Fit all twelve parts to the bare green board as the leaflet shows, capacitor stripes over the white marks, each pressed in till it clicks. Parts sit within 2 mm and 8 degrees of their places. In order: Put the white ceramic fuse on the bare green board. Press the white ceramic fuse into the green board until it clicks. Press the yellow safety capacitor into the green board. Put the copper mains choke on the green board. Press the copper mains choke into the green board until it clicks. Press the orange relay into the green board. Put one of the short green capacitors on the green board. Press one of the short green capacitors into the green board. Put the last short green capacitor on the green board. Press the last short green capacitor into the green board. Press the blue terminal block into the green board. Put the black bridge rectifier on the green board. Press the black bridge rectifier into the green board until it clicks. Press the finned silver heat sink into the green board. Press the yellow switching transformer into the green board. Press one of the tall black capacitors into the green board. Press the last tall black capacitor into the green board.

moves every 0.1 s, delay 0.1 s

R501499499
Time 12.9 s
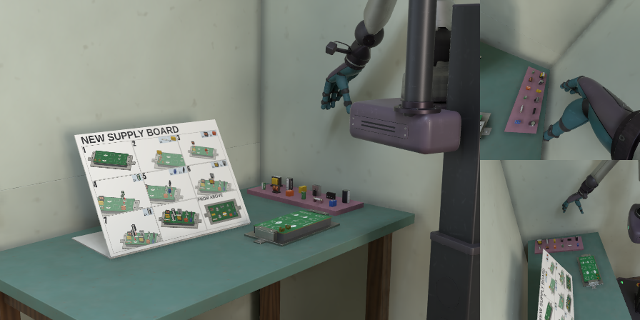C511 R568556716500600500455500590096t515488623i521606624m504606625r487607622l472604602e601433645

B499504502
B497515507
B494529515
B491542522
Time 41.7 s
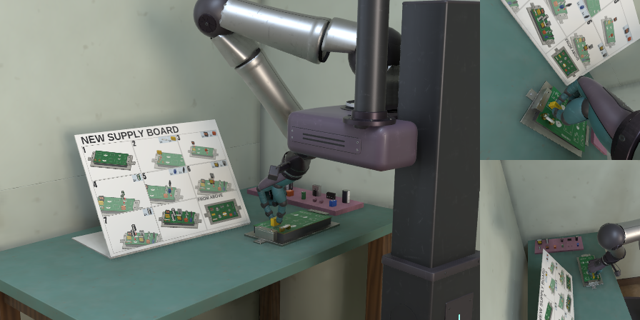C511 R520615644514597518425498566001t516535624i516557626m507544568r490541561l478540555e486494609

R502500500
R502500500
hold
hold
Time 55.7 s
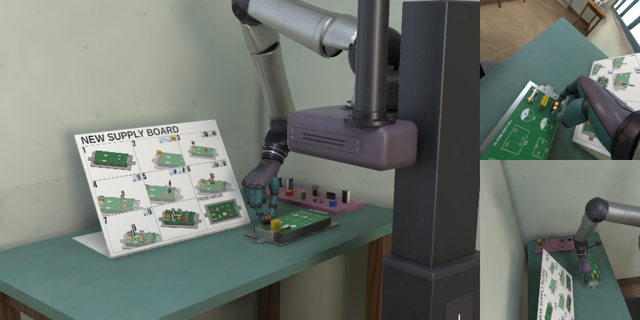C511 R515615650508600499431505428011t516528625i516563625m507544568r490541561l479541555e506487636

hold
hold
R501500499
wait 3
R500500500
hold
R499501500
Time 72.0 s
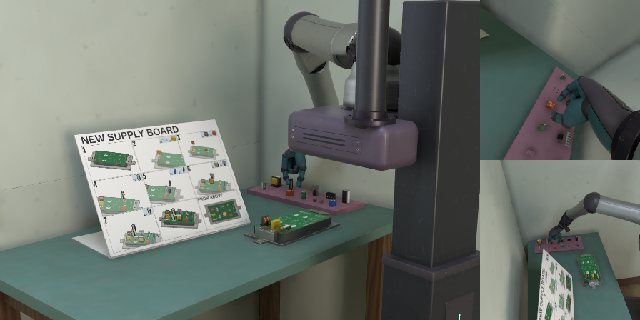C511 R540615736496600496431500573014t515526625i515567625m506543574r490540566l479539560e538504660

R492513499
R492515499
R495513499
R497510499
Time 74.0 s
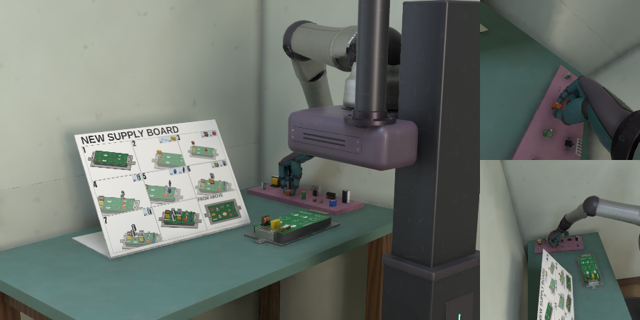C511 R537621736496600496431500573004t515534624i516561626m506544570r490541562l479540556e537509661

hold
R500488499
R501478496
R503467480
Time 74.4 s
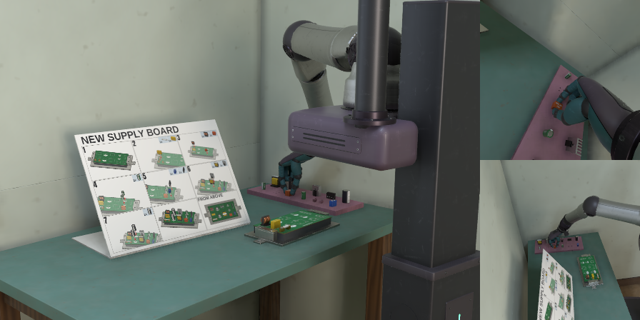C511 R537620736496600496431500573004t515534624i516561625m506544569r490541561l478540556e537507660

R506465459
R509470436
R511479419
R513488409499499501500
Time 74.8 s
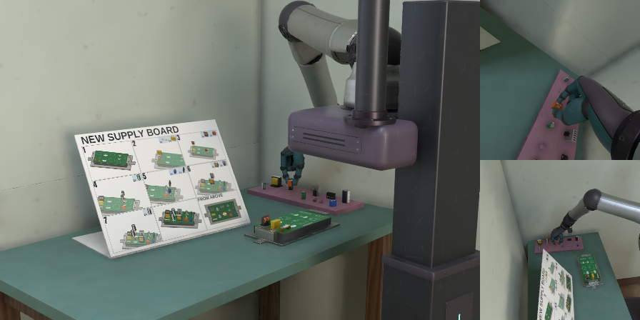C511 R539610724496600497431500573003t515534624i516561625m506544569r490541561l478540556e533490656

R513494405e491467483
R513498403e492477486
R514500404499499501500e491485489
R514503409
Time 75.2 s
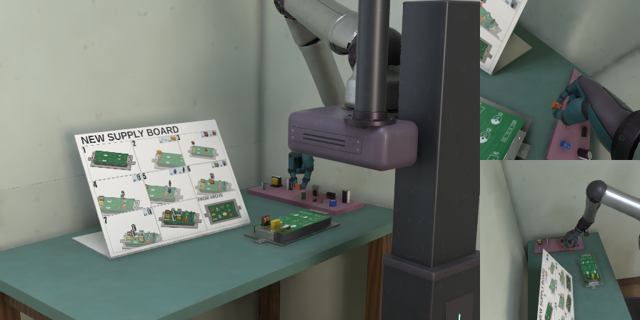C511 R542608694495600497431499572003t515534624i516561625m506544569r490541561l478540556e530481651

R513506416499499501500
R511510429
R509514443
R506517463
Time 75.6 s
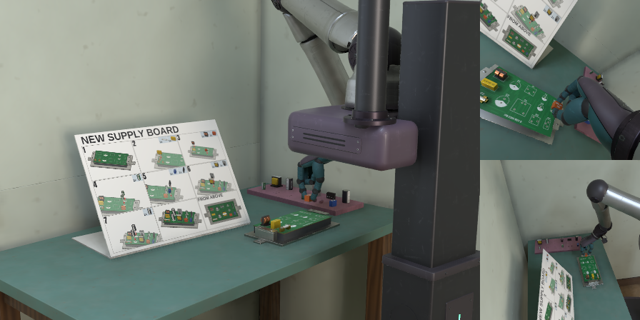C511 R545610669495600496430499572003t515534624i516561625m506544569r490541561l478540556e529483651

R503518480
R502515492
R501509498
R501504500
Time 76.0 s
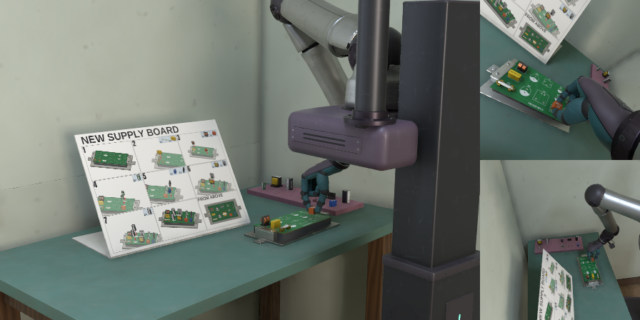C511 R546615662495600496430499572003t515534624i516561625m506544569r490541561l478540556e529487653

hold
hold
R500500500
hold
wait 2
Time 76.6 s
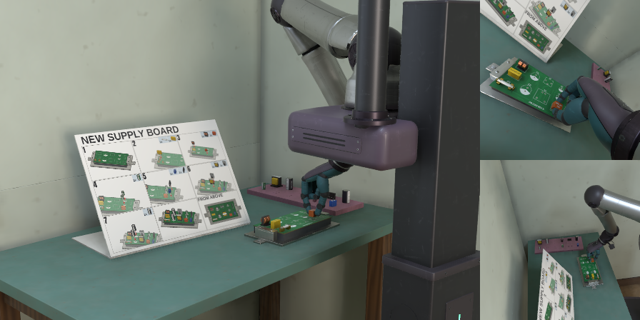C511 R546616662494600496430499572003t515534624i516561625m506544569r490541561l478540556e529489654

R502500499
R503501499
R503501500
R502501500
R501501500
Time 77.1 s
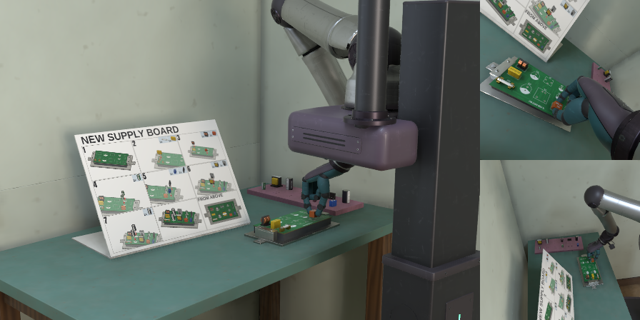C511 R547616662494600496430499572003t515534624i516561625m506544569r490541561l478540556e530489654

R500501500
R500502501
R500502501t501505499m500500499l500500499
R501502501
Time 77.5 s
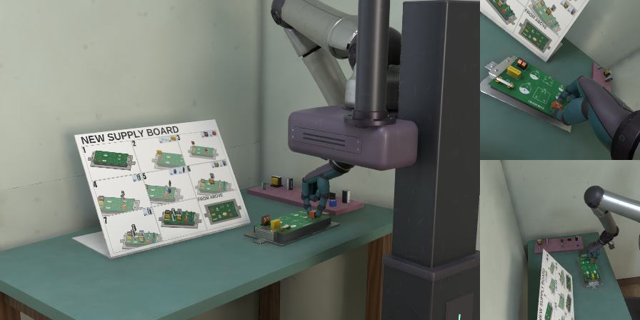C511 R547617663494600496430499572004t515534624i516561625m506544569r490541561l478540556e530490654

R501502501
R501502500
R500503499
hold
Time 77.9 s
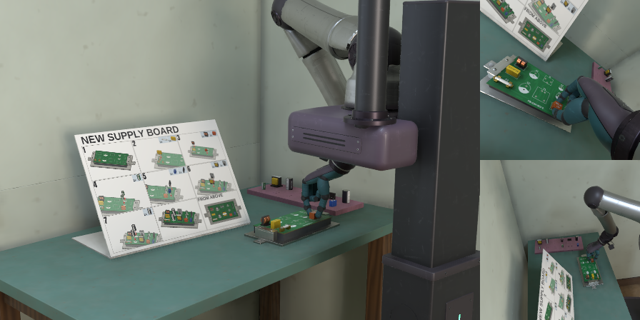C511 R547618663494600496430499572004t516534625i516561625m506544568r490541561l478540555e530490655

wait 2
R501501499t501509498i501491498
R501502499t502522492i503479492
R501505499t505535484i507467484m500500499r500501499l501501499
R501509499t506541478i509462478m500500497r500501497l501501498e498511502
